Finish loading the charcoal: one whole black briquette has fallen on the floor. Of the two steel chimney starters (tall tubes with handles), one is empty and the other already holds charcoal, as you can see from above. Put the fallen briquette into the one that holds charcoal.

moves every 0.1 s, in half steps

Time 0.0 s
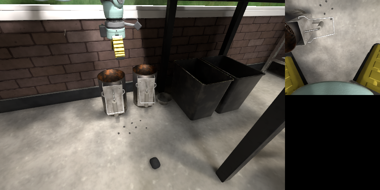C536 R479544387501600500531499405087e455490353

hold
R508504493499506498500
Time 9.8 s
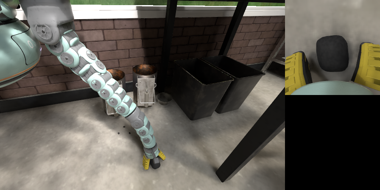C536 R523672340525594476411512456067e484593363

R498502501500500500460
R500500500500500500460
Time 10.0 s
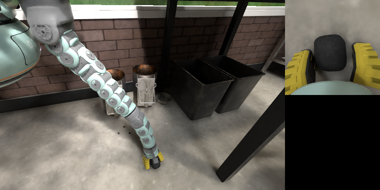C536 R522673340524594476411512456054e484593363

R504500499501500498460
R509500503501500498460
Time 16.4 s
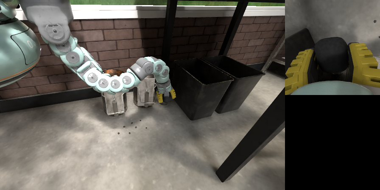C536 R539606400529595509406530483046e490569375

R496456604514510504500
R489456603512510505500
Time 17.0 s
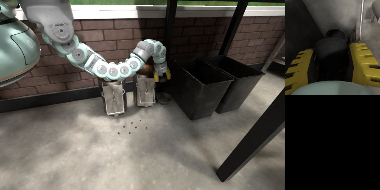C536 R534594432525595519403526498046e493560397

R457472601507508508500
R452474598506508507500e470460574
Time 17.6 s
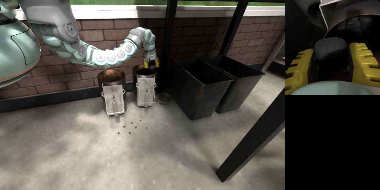C536 R518587462519595523402518507046e483551421

R448492564502504499500e457490551
R459496546
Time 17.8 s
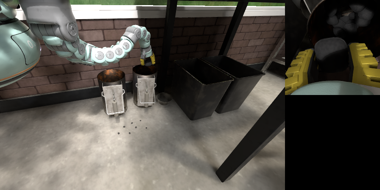C536 R512586469520595524402518509046e478550426

R470496532
R484496517
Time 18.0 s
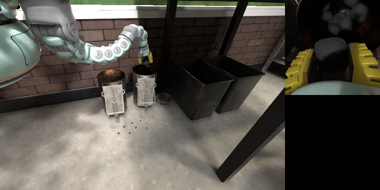C536 R509586473520595524402518509046e475549429

hold
hold
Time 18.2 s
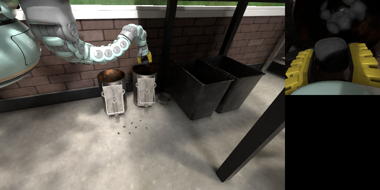C536 R508586474520595524402518509046e475549430

R502500499501500502500
R500502500
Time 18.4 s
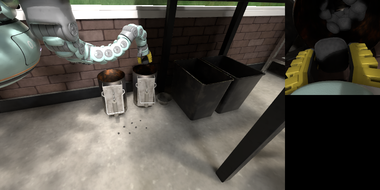C536 R508586474520595524402518509046e475549430

R499518504502500499500
R500540513
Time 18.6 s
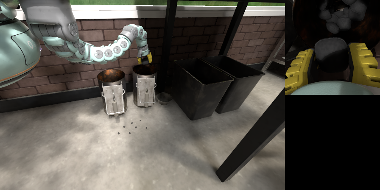C536 R509587474520595524402518509046e475550430

R499564519504500499500
R499580523505500496500
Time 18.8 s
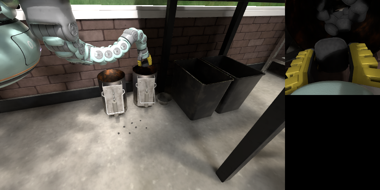C536 R509593476520595525402518509046e474553431

R500590521
R501592523503500497500
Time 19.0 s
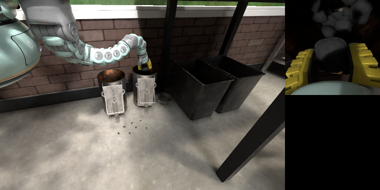C536 R508603478520594526402518510046e472558433

R503584518
R505568515
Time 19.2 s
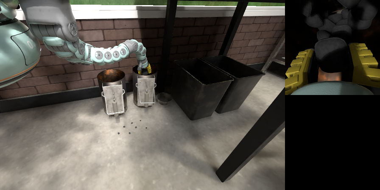C536 R509612480521594526402519510046e471561435

R505550511
R504538507
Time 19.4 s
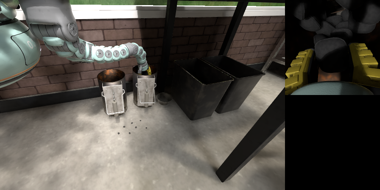C536 R509618482521594526402519510046e471561438

R501520504
hold
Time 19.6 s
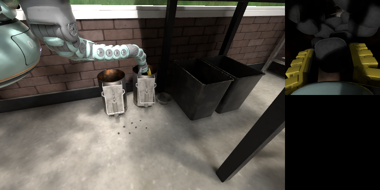C536 R509620482521594527402519510046e471561439

hold
hold
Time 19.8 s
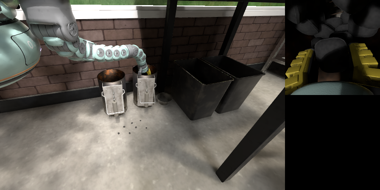C536 R509620482521594527402519510046e471561439

R502500499500500500518
R502500501
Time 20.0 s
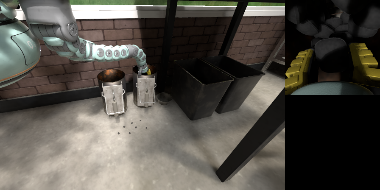C536 R509620482521594527402519510046e471562439

hold
hold
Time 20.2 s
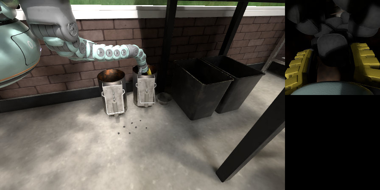C536 R509620482521594527402519510053e471561439

hold
hold
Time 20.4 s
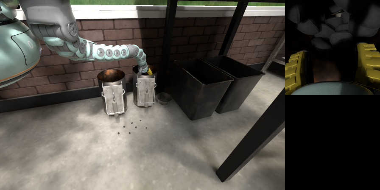C536 R509620482521594527402519510063e471561439

hold
R499484496
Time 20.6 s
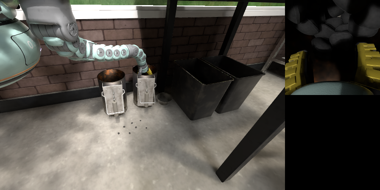C536 R509620482521594526402519510063e471561439

R498460492500500500524
R496436487
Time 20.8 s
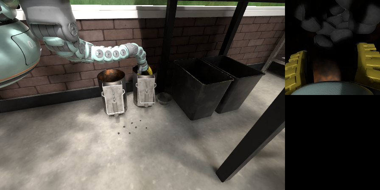C536 R509615481522594527402520510063e470561437

R495418483
R492410480502500499500
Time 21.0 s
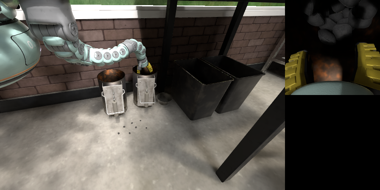C536 R508606479522594527403520510063e471560433

R489406478504500499500
R489408476505500496500
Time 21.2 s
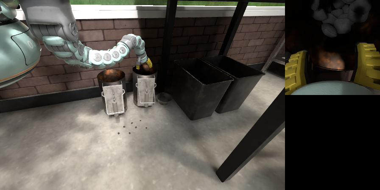C536 R507596477523593529403521511063e473558429

R488408474507500496500
R489420476505500496500
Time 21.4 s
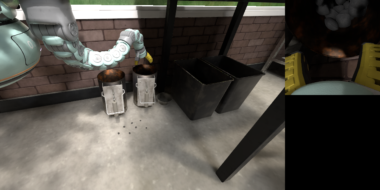C536 R506587474526591531403523511076e475555424

R489434478504500499500
R492458488
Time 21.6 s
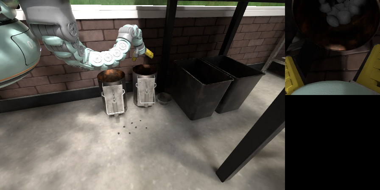C536 R505581472527591533404524511087e477551421

hold
R500496500501500502500
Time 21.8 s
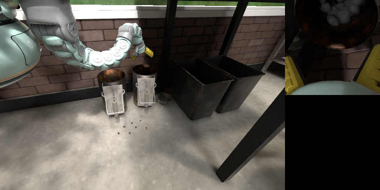C536 R505580472526591533404524511087e477550420

hold
R500500500
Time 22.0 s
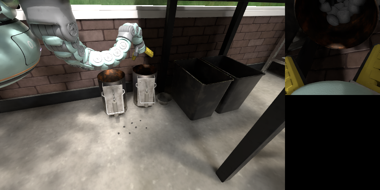C536 R504579472526591533403523511087e477550420

hold
hold
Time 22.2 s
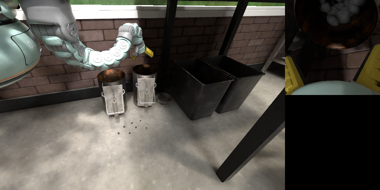C536 R504580472526591533403523511087e477550420

hold
hold
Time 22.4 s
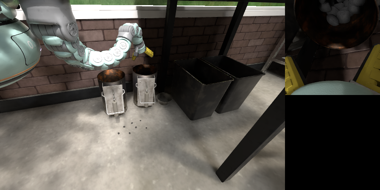C536 R504580472526591533403523511087e477550420

hold
hold
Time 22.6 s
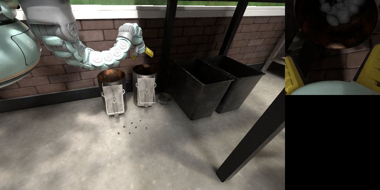C536 R504580472526591533403523511087e477550420

done
